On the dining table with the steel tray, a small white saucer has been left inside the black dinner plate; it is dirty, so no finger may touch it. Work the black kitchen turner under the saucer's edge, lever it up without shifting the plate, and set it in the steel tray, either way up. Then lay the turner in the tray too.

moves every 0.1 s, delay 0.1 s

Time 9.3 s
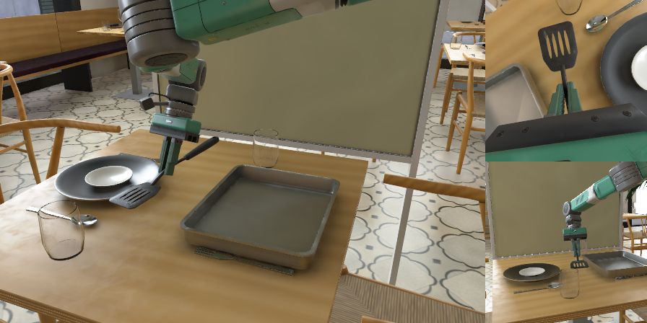C524 R455600460478590463421506561008e469514402

R502492504502518494500
R502493504503518494500
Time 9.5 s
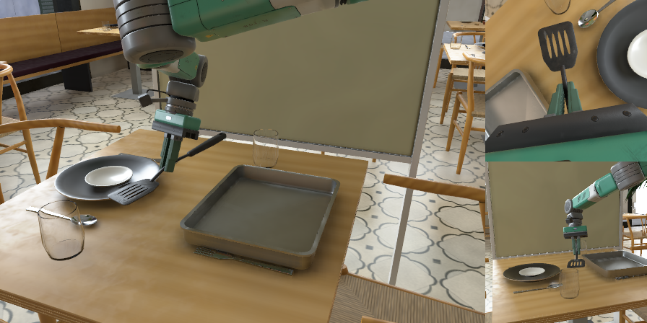C524 R455598461477592467429508570008e468513399

R502493503503518494500
R502493503502518494500e496489490
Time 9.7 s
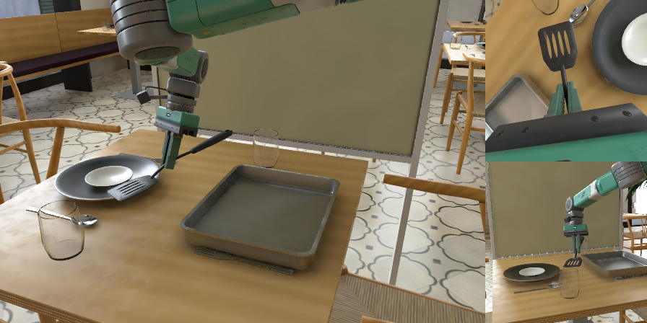C524 R456597461477593472440509579008e468511397

R503494503502518494500
R503494503502518493500
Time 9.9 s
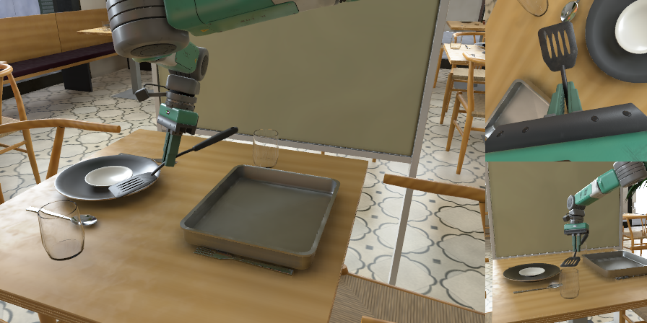C524 R456595462478595476451510587008e467509395

R503494503502517493500
R502494504503517494500
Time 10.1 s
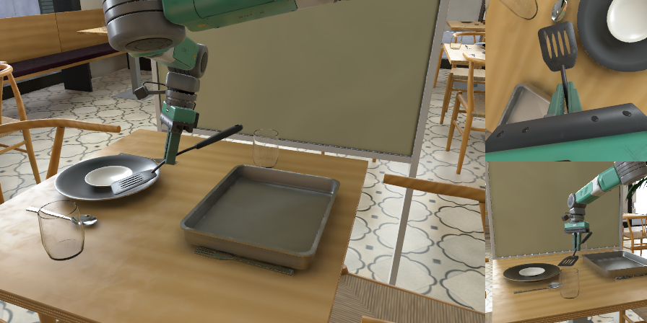C524 R457594463479596480463511592008e466508393

R503495504503518494500
R503495503502518494500
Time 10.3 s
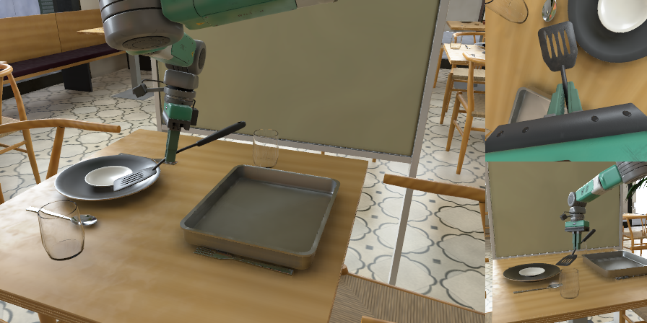C524 R457593463481597485475511596008e466507391

R503494503502518494500
R503494503503518494500e499495492
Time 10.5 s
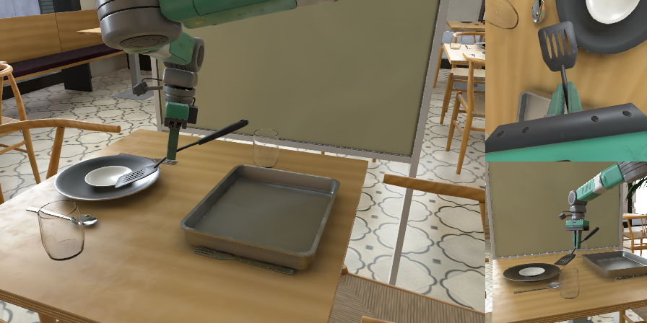C524 R458592464484598488489510599008e465506389

R503495503503518494500e499495493
R502496503502518494500e499495494
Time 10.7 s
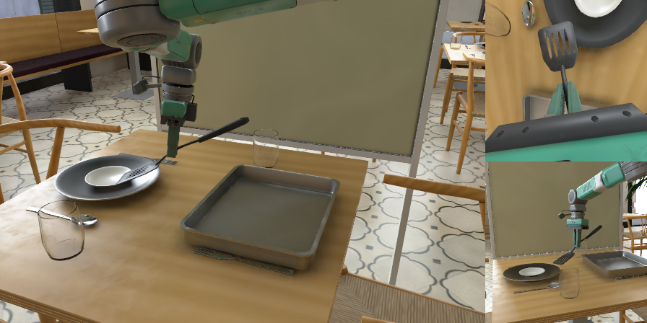C524 R459591465487599492502508600008e465505387

R502496504502518494500
R502496504503518494500
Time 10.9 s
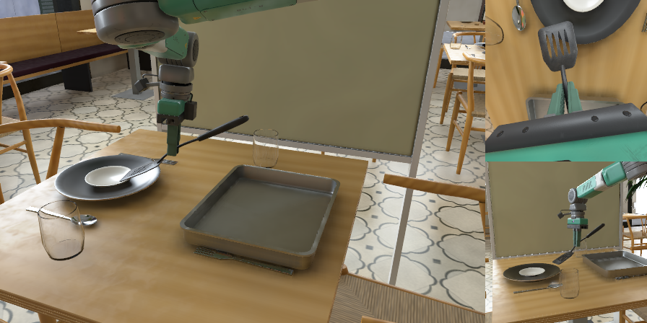C524 R459590465490599495516506599008e465504386

R502499503502517494500
R497509504502514495500
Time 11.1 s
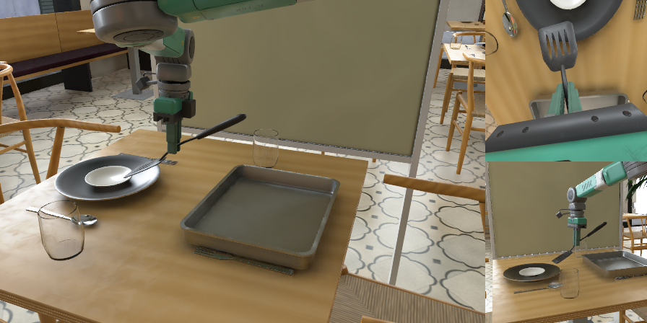C524 R460589466494600498529503596008e465504385

R493516507501511496500
R494513504501506498500
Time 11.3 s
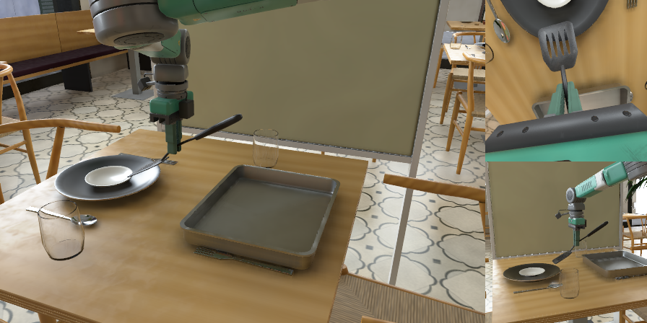C524 R459591467498600500539501592008e465505385

R498506502
hold
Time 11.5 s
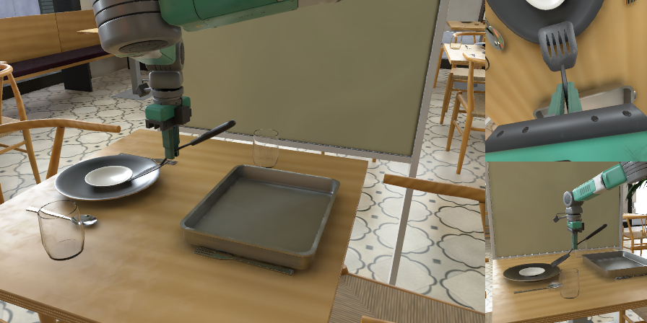C524 R458594468500600500544500590008e466508386

hold
hold
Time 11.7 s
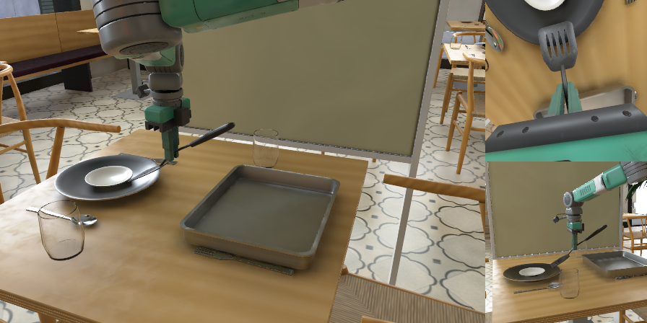C524 R458594468499600501544499590008e466508386

R493507503499500499500
R485514507499501498500
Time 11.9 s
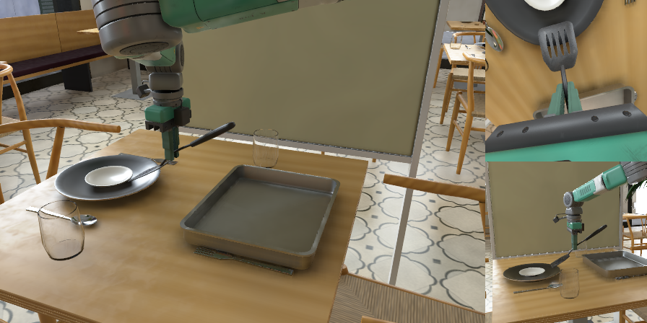C524 R458594468499600501544499590008e466508386

R481514510499500497500
R479509511498500497500e503504523
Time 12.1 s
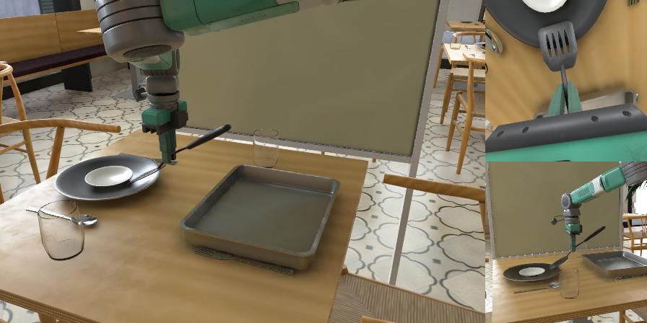C524 R455597469501600500544500590008e466510388

R476503512498500496500
R474498514498500495500
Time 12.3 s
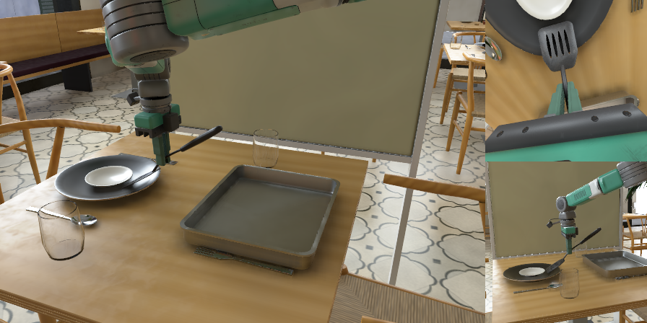C524 R451599471504600499544500590008e467511393

R473496513497500495500
R473495513497500496500
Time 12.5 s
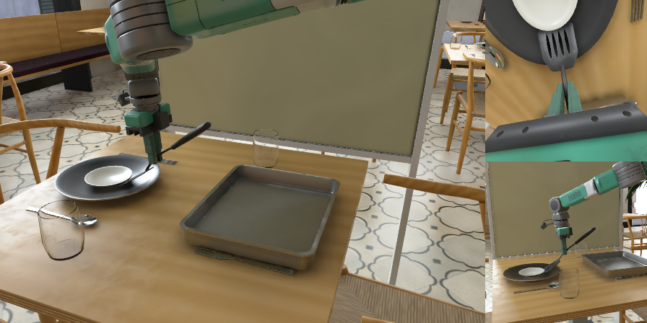C524 R446599474508600497544499590008e468512398

R474496513
R476498511
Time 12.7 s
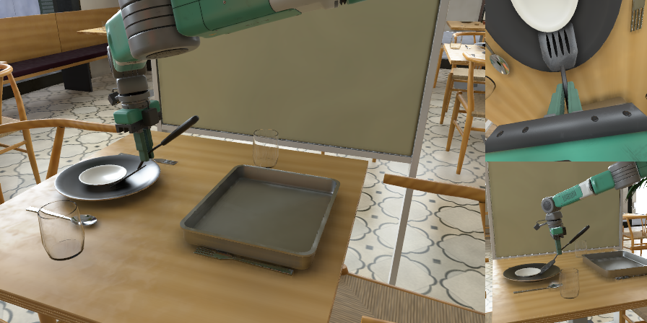C524 R440598477511599495544500590008e470513406

R481501509501500502500
R484504507502500504500
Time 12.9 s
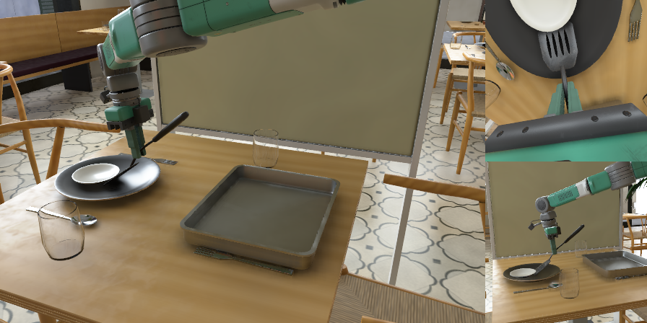C524 R435598479512599494544500590008e472513412

R486506506503500507500
R489508505504500508500
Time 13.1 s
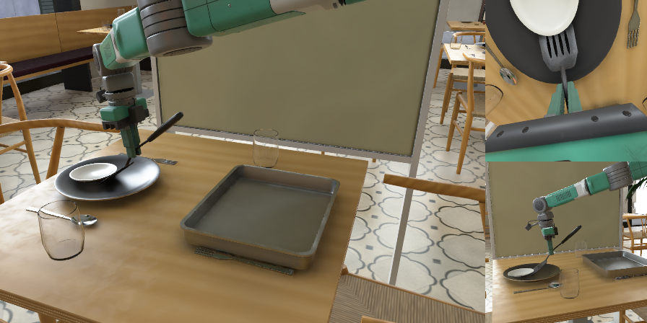C524 R432599481510599496544499590008e473514415

R491509505504500509500e497499491
R492510503505499509500e495499488
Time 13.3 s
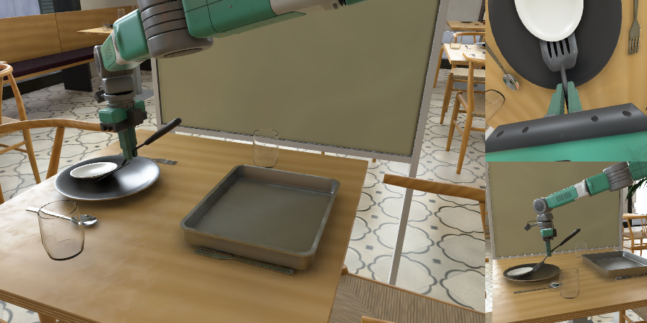C524 R430600482505600498544500590008e473514415

R494511502506500511500
R498514501506500512500
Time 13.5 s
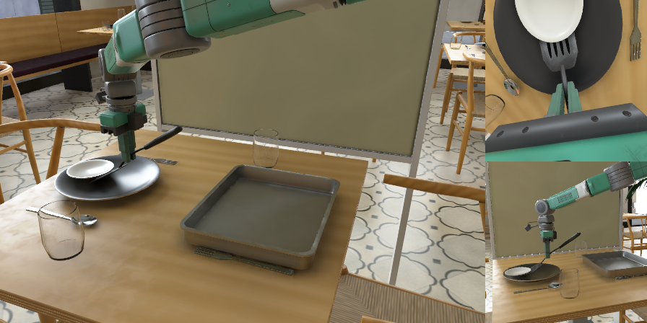C524 R428602483498600501544500590008e473514413

R500516500507500513500
R501516500507500514500
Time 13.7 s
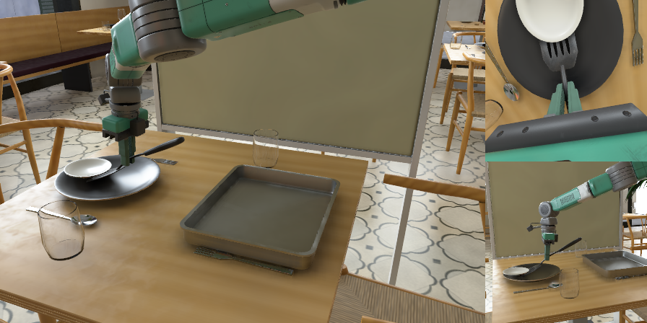C524 R428605483489599505544500590008e471515408

R501516500507500513500
R500514501506500512500
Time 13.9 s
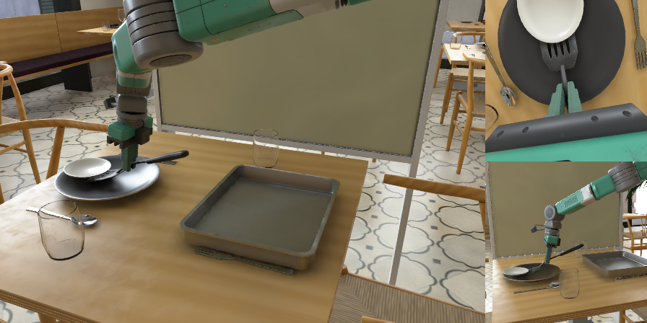C524 R428609483479597510544500590008e470516404

R499509501504500507500
hold
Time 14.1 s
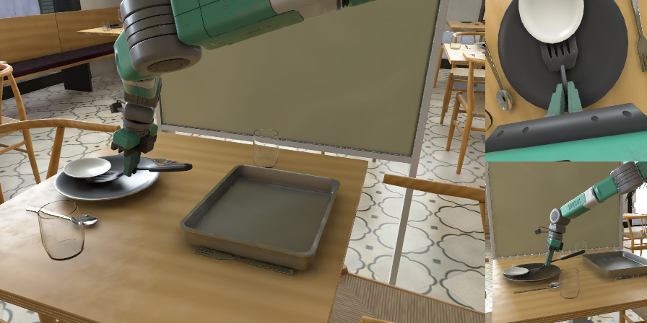C524 R428612483471595515544500590008e470517401

hold
hold
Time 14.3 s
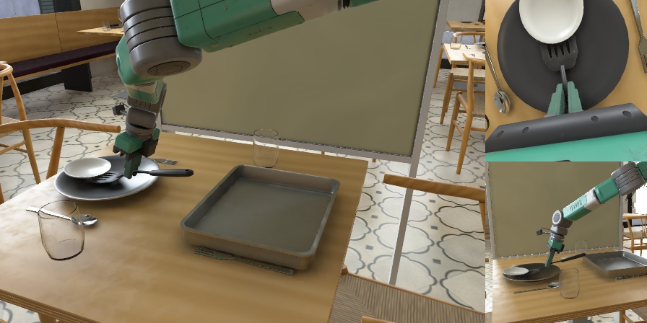C524 R428613483469594516544499590008e470517401

hold
R495502503501500502500
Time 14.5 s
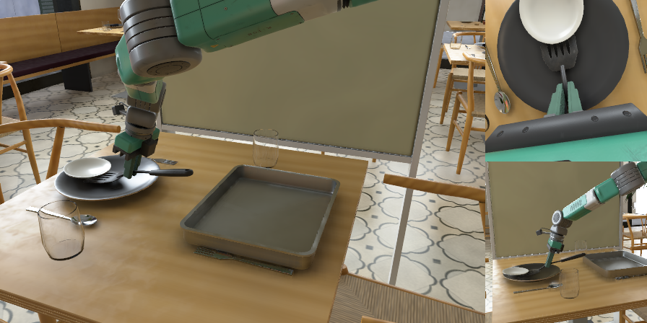C524 R428613483469594516544499590008e470517401

R489504505502500504500
R486503507502500504500
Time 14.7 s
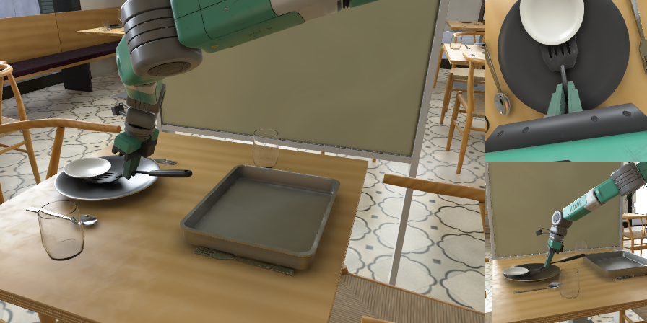C524 R426613484468593517544499590008e470518401

R486501507502500504500
R487500507502500505500e502499508
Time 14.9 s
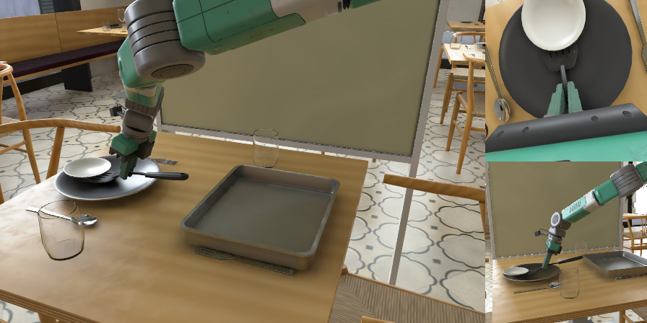C524 R424614485465592518544499590008e471519403

R491501505502500506500
R495499502503500507500
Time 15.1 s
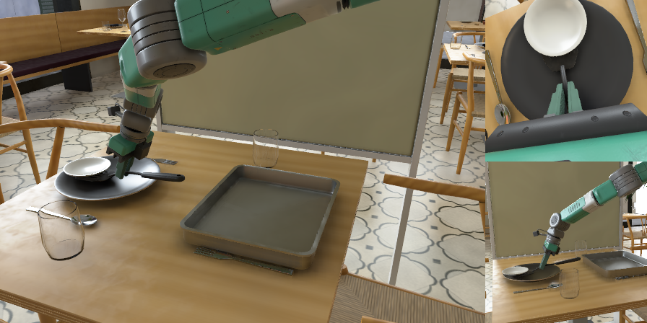C524 R421614486462591519544500590008e472519404

R499497500504500507500
R502491498504500507500
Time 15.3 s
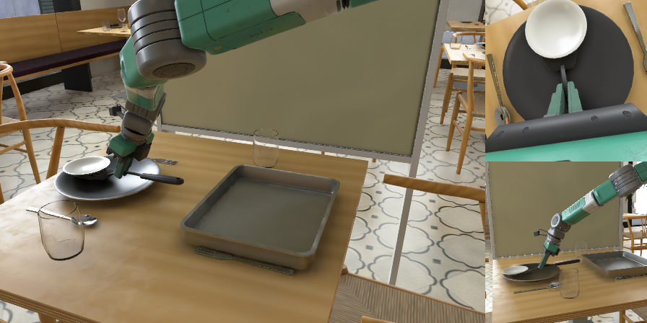C524 R421614487458588521544500590008e472519404

R505484498503500506500
R509479496502500504500
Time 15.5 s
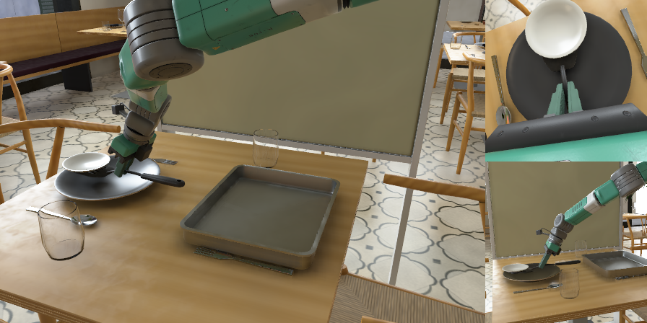C524 R421612486453585523544500590008e471519402

R513478494501500502500
R521479493
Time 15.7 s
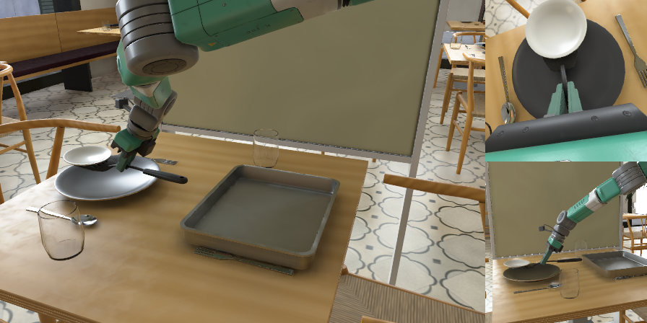C524 R423608485451584524544500590008e469517398

R530482493
R537485492e495489486
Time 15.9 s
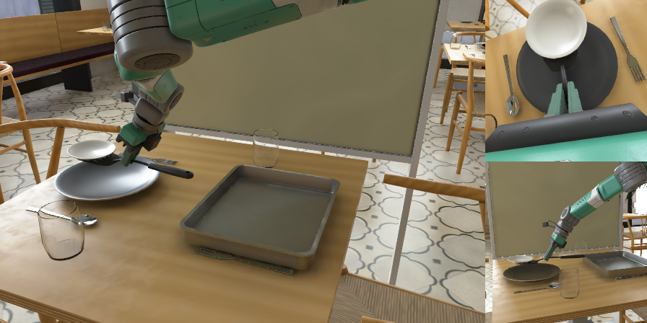C524 R428603484451584524544500590008e468514394

R541488491
R547492490
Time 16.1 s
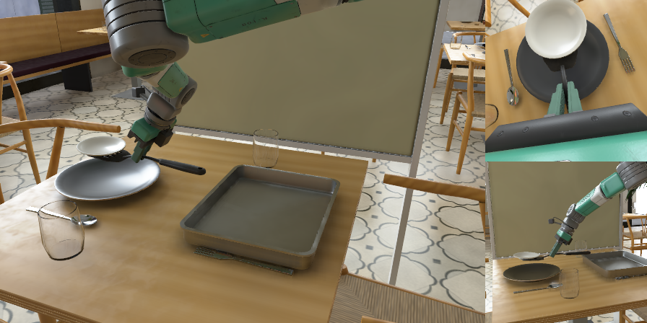C524 R436600482451584524544500590008e467512391

R551496490
R553500489
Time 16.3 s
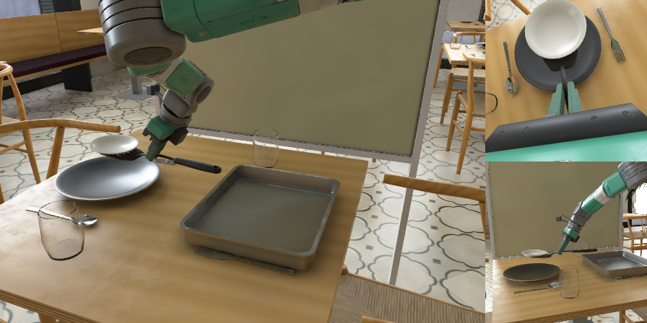C524 R445599480451584525544500590008e467511389

R553501489
R553501489
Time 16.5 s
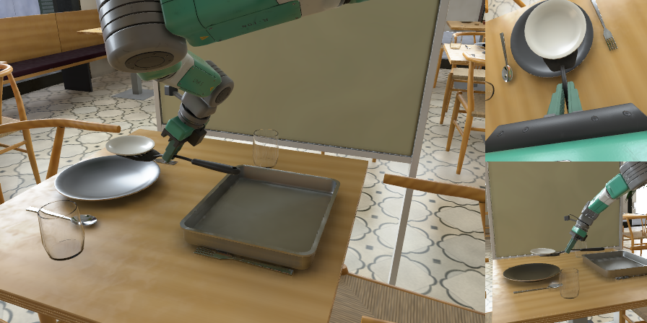C524 R456599478451584525544499590008e467513387

R553500489
R554500489
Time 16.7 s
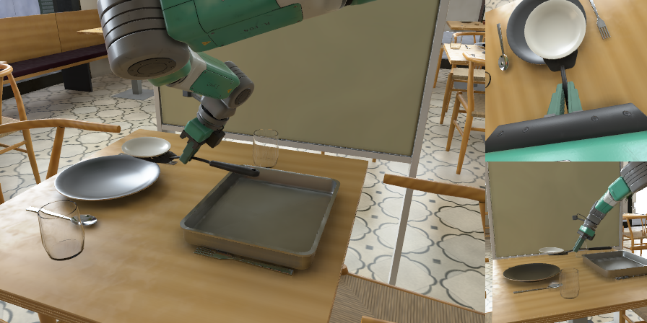C524 R467599475451584525544499590008e467515386

R554501489
R554501489
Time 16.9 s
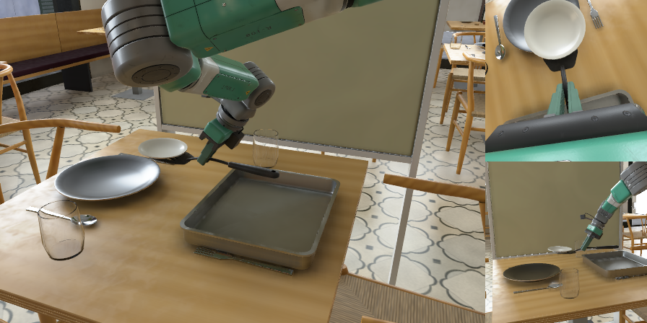C524 R478599473451584525544499590008e468517387

R553501489
R553501489
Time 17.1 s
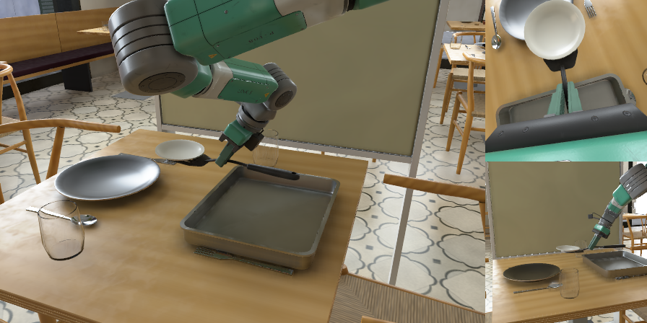C524 R489599471451584525544499590008e469520389

R553501489499500499500
R554500489
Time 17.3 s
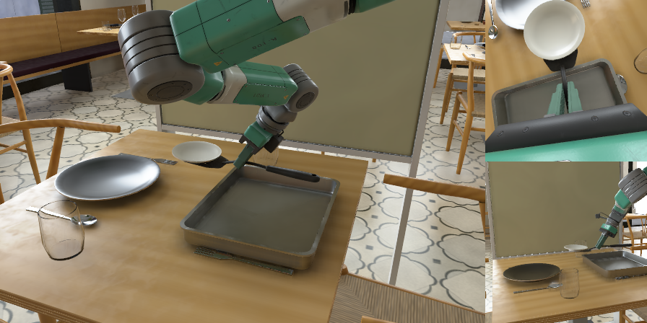C524 R499599468451584525544499590008e471524392

R553500489
R553500489
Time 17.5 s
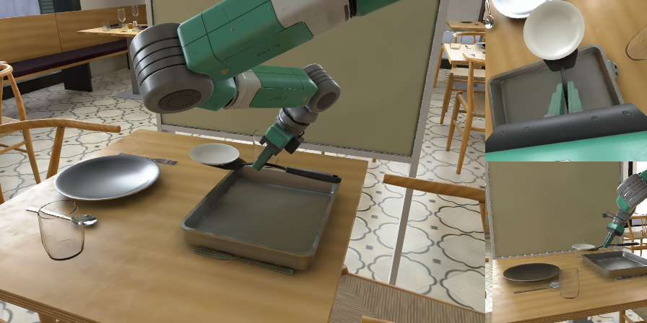C524 R510599466452584524544500590008e474529396

R551501489
R545504491499501499500
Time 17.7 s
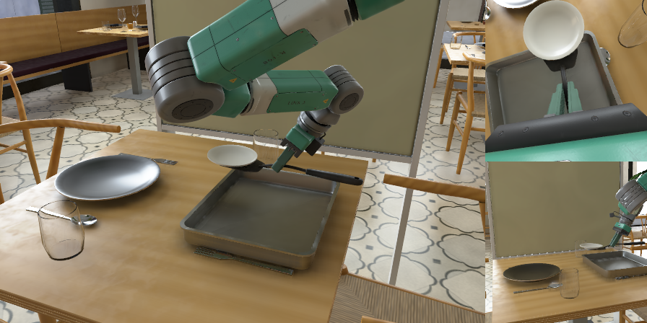C524 R521599464452584524544500590008e477534400

R537508492499501498500
R522511495499500498500
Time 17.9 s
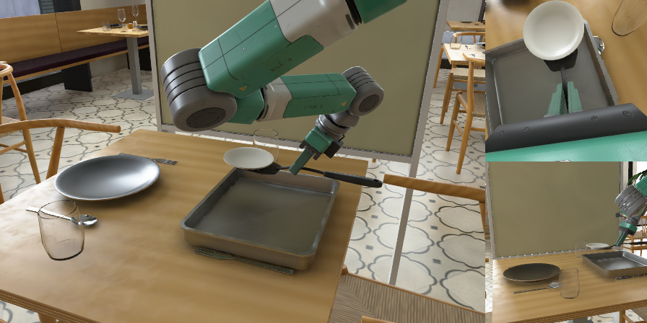C524 R530600462453585524545500590008e482539405

R508511498499500498500
R500507500
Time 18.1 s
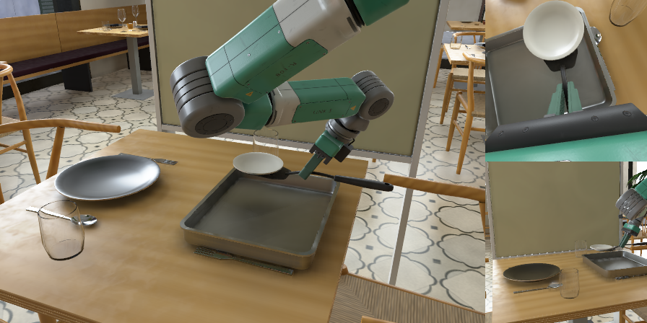C524 R534603461454586523544500590008e485542407

hold
hold
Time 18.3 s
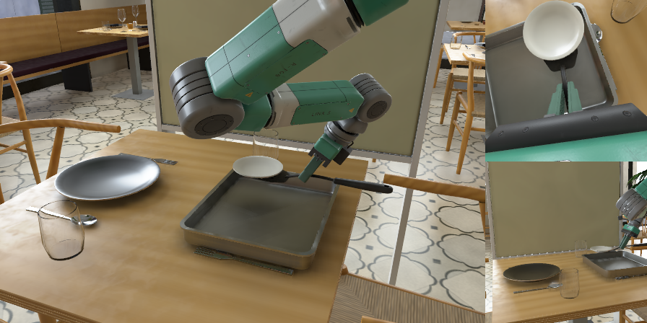C524 R534604461455586523545500590008e485542406

hold
hold
R499505504500500500500
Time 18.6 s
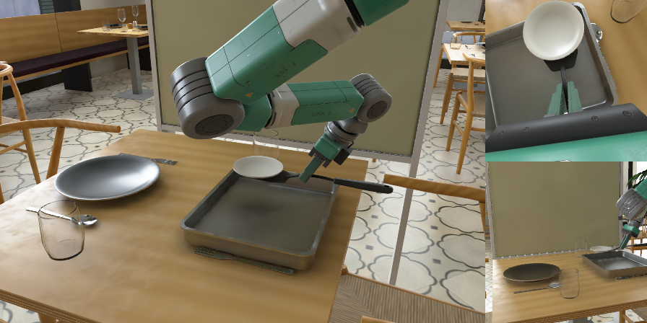C524 R534604461455586523545500590008e485542406

R499510506499500498500
R499513505498500496500
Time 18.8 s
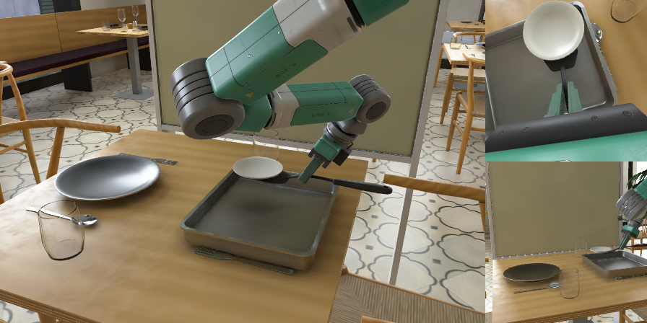C524 R533605462455587522545500589008e485542406

R499512502498500494500
R498510501497500492500
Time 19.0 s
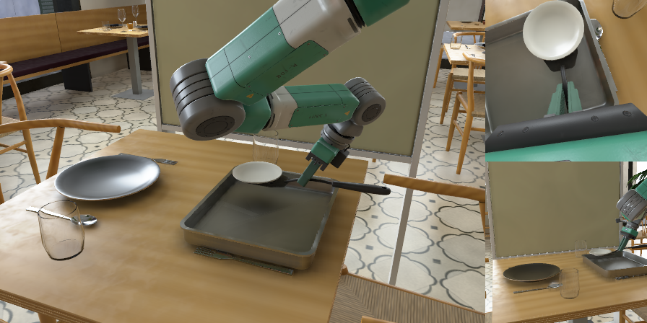C524 R533608463459589521545500590008e485543406

R497506501496500491500
R497502502495500491500
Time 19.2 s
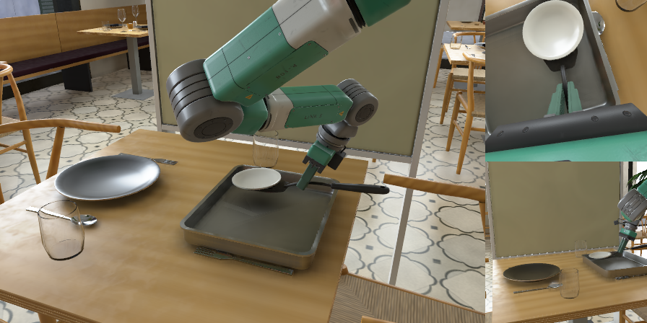C524 R533610463465592518544499590008e484542404

R497498502495500490500
R499493501495500490500
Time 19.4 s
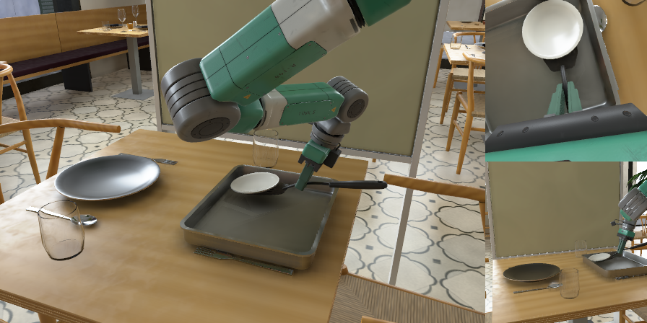C524 R532611463471595515545500590008e483541401

R501490499495500490500
R508490496496500491500
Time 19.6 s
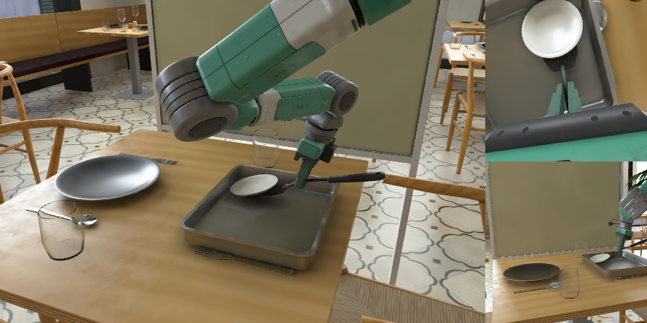C524 R532609463479597511545500590008e482540399

R513491494497500493500
R518493491498500496500
